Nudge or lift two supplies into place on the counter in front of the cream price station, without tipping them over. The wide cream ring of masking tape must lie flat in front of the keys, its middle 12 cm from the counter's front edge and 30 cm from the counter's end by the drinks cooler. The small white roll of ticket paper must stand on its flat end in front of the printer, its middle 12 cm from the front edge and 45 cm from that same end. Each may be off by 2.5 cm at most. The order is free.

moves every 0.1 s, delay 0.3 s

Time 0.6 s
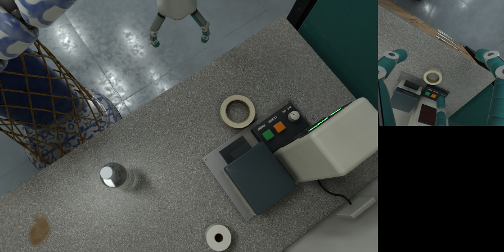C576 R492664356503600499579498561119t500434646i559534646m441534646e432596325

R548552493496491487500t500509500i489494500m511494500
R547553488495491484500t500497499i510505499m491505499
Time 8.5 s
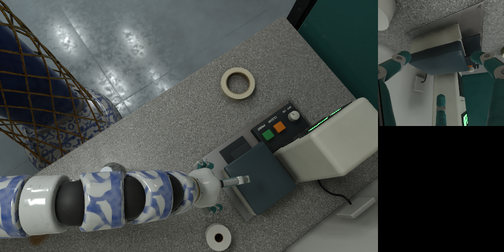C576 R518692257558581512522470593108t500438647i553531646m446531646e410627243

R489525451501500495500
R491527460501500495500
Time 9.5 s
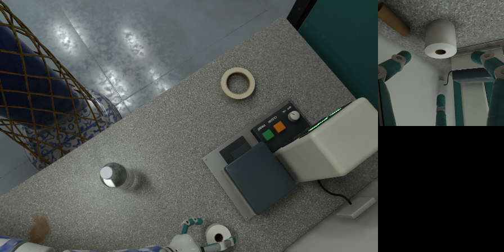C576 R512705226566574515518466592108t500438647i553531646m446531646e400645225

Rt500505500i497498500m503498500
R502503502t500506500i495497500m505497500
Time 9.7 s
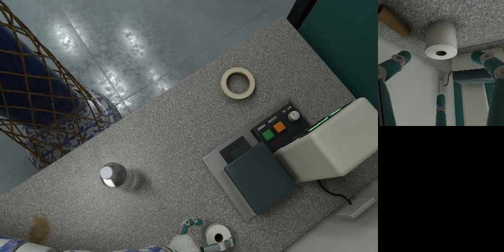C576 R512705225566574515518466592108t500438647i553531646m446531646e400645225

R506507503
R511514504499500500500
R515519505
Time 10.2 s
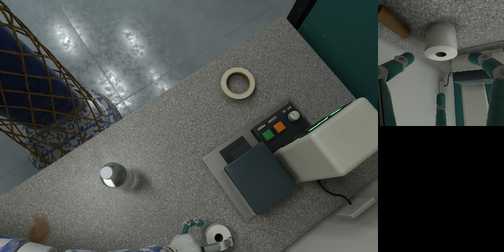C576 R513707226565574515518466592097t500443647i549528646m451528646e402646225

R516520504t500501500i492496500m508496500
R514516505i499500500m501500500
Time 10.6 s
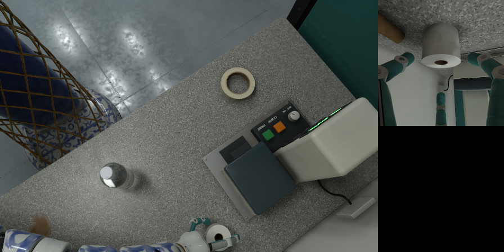C576 R519714227565574515518466593094t500442647i546527646m454527646e407650227

hold
hold
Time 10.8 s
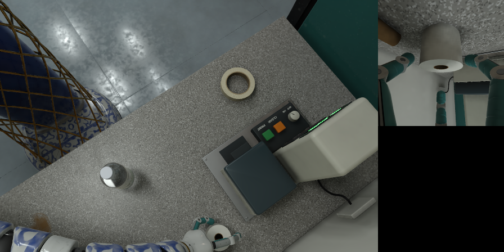C576 R520717228565574514518467593092t500444647i546527647m454527647e409652228

hold
Rt500503500i497498500m503498500
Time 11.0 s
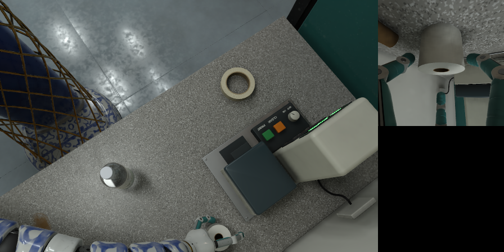C576 R521718228565574514518467593094t500444647i548528646m452528646e410653228

Rt500511500i489494500m511494500
Rt500511500
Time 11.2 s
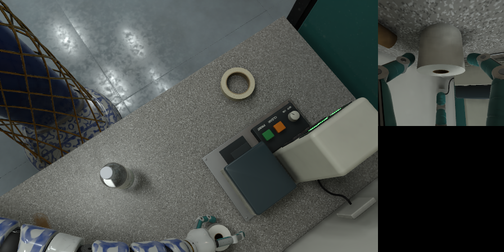C576 R522718228565574514518467593095t500444647i548528646m452528646e411653229

Rt500511500i490494500m511494500
Rt500500499i499499500m501499500
R500499501t500504499i494495499m504498499
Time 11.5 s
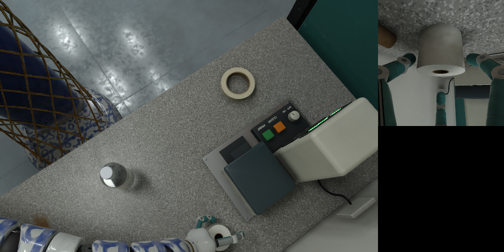C576 R522718228566574514518467593083t500450647i543525647m457525647e411653229

Rt500508498i488491498m508495498
Rt500512498i486490497m512493497
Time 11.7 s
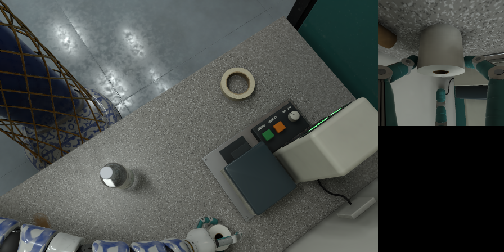C576 R522718228565574514518467593075t500453647i540524647m463522647e411653229

Rm509495498
R499494501t500515498i486487496m508495498
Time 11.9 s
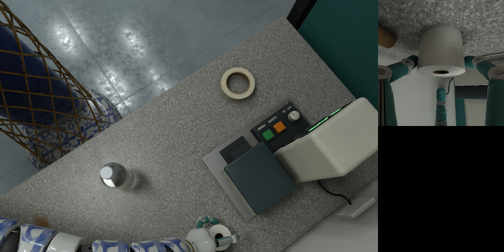C576 R522718228566574514518467593075t500453647i540524647m464521646e411653229

R499488501e500490498
R499479501i487485497
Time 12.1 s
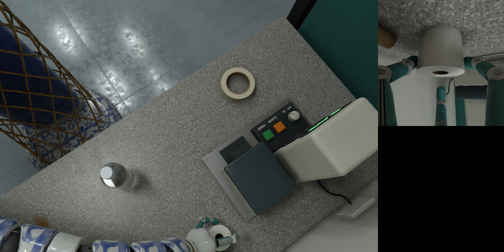C576 R522718228566574514518467593067t500453646i537525646m471517644e411653229

R500472501
R500468501i488483496
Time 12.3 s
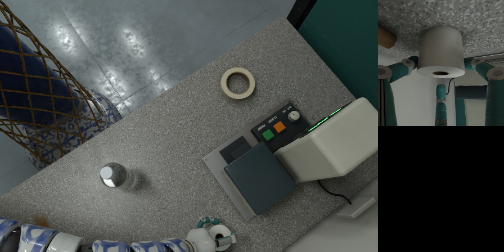C576 R522718228566574514518467593063t500454646i536526646m475514644e410653229

R500468501
R499472500
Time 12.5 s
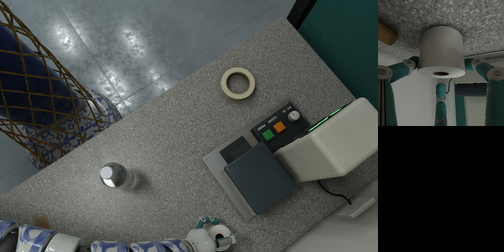C576 R522715228566574514518467593061t500455646i536526646m477513643e410650228

R499478501
R499485501i488482496
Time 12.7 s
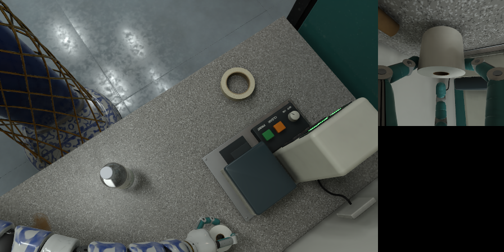C576 R522710228566574514518467593061t500455646i537526646m477513643e410646228

hold
hold
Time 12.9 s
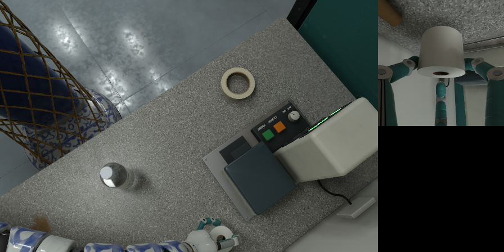C576 R522706228566574514518467593061t500455646i537526646m477513643e410644228

hold
hold
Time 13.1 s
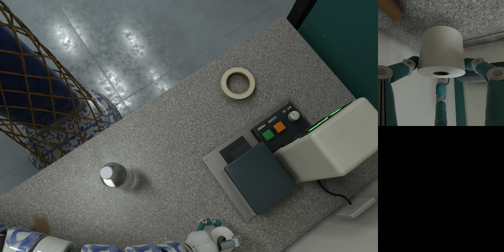C576 R522703228566574514518467593061t500455647i537525646m477513643e410643228

hold
Ri489482496
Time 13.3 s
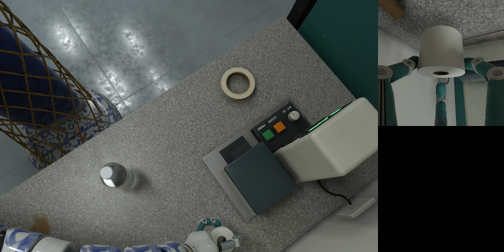C576 R522703228566574514518467593062t500454647i537525647m477513643e410643228

R500499502
hold
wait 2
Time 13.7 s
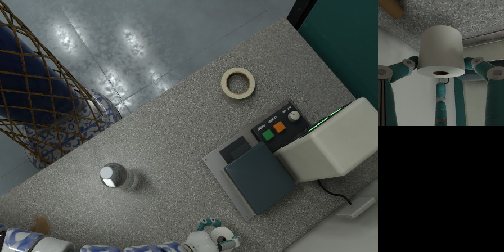C576 R522703228566574514518467593062t500454647i538524647m477513643e410643228

R499493507
R498486513500499500500
R497476522500497500500
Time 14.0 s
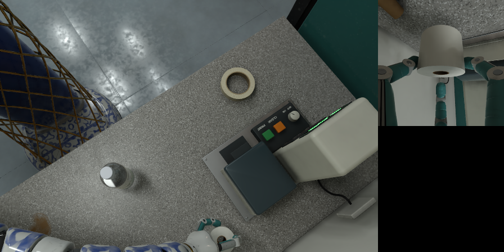C576 R522703228566574514518467593062t500454647i538524647m477513643e410643228

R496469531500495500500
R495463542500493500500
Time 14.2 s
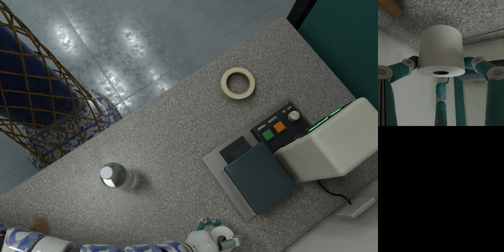C576 R522702229566574514518467593062t500454647i538524647m477513643e409643228

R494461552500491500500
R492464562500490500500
